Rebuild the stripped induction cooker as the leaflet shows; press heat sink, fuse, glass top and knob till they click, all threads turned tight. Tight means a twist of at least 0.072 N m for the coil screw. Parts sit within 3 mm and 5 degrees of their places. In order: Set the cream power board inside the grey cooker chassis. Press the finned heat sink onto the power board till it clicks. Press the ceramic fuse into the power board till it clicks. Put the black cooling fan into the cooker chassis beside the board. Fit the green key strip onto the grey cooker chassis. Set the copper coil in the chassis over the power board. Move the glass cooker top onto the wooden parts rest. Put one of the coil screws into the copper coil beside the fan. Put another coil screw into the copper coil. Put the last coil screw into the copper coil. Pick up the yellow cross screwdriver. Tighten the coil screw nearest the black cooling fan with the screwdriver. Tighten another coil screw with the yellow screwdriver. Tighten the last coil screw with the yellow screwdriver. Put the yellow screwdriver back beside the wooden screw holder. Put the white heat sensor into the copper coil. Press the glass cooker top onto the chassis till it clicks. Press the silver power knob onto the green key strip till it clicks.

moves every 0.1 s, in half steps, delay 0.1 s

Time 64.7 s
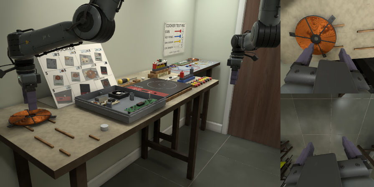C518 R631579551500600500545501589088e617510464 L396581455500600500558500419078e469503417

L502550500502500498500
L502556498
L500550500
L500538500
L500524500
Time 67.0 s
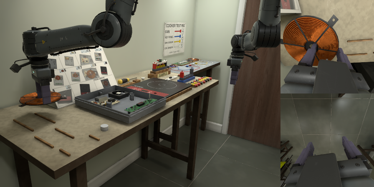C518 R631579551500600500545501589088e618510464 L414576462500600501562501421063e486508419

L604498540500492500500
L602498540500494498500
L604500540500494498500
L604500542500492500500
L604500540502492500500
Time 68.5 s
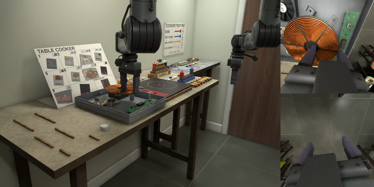C518 R631579551500600500545501589088e618510464 L488576500500600500578500437063e502510413

L442530550502494500500
L460540527
L482532511
L496520501
hold
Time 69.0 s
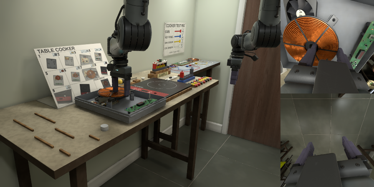C518 R631579551500600500545501589088e618510464 L479585508501600500580500440063e496510422

hold
hold
hold
L500500500
L498504502
L498508502
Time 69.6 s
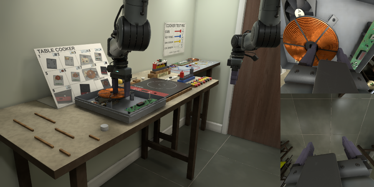C518 R631579551500600500545501589088e618510464 L479585508500600500580500439063e496510422

L498508500502500502500
L500508500
L500508500
L498506502
hold
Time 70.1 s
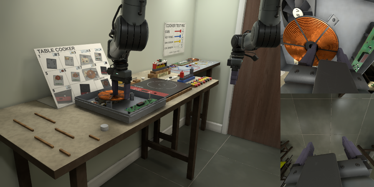C518 R631579551500600500545501589088e618510464 L479588508500600501579500439063e494509423

hold
L500502500500500500510
L500500500500500500509
hold
hold
hold
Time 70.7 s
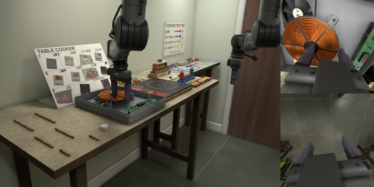C518 R631579551500600500545501589088e618510464 L479588508500600501579500439073e494509422

hold
L500498500
L500478500
L500458500
L500450500
L500454498
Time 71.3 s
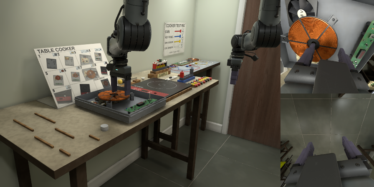C518 R631579551500600500545501589088e618510464 L479582508500600501579501439072e496510422

L500472498
hold
hold
hold
R500480500 L500480502
R500464500 L500464502
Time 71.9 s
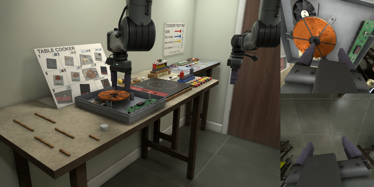C518 R631579551500600500545501589088e618510464 L479577508500600501579500439072e499510421

R500474500 L500474500
hold
hold
hold
B500499500
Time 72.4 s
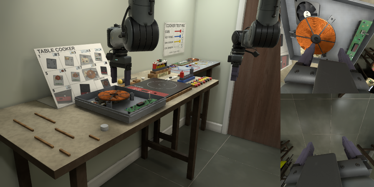C518 R631574551500600500545501589088e615510464 L479572508500600501579500439072e501510421

B503495499
B509486497
B516476495
L505500507500500500500 B522466493
R503498505 L503500505 B526459492
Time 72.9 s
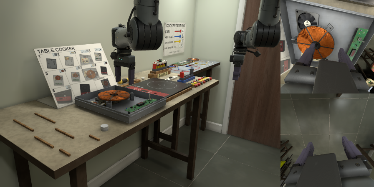C518 R639574559500600500547501588088e622510473 L487572518500600501579500438072e508510432

B529453491
B532449490
B533447489
B533447489
B532449489
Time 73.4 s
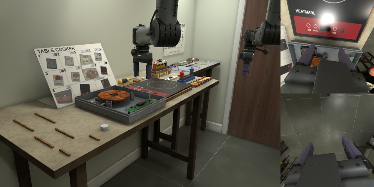C518 R664574583500600500550500587088e643510498 L510572549500600501576500435072e527510461

B529453490
B526459492
B521466493
B516475495
B510485497
